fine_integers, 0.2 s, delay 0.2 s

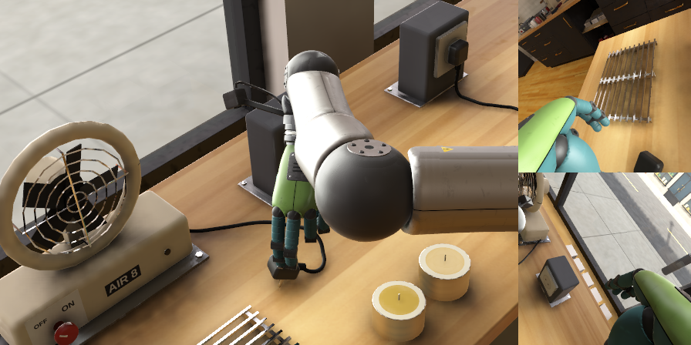R 538 0 1272, 0 0 -100, 92 39 0, 96, tips 15 -12 123, 21 106 124, 4 106 125, -13 107 122, -28 104 102. L 500 349 1011, 3 2 -100, 49 -87 0, 63, tips 15 -8 124, 23 -86 126, 7 -86 125, -10 -40 66, -21 -39 60. Camera -21 945 1771, 54 -56 -63, -77 -64 -8
53828,-12,127248,17347,26187,-5,9600,1492,-1201,12307,2112,10563,12425,394,10631,12533,-1256,10666,12163,-2815,10435,10224,50021,34902,101108,-30284,-7987,-583,6265,1522,-813,12440,2329,-8567,12569,674,-8589,12506,-995,-4009,6618,-2130,-3926,5984

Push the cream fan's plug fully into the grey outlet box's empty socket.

53824,-9,127243,17352,26197,-1,9600,1492,-1201,12307,2112,10562,12425,393,10631,12533,-1256,10666,12164,-2815,10434,10224,51603,34145,99856,-28630,-12587,-741,6266,1535,-791,12440,2340,-8506,12565,628,-8540,12521,-1029,-4015,6631,-2063,-3931,5988
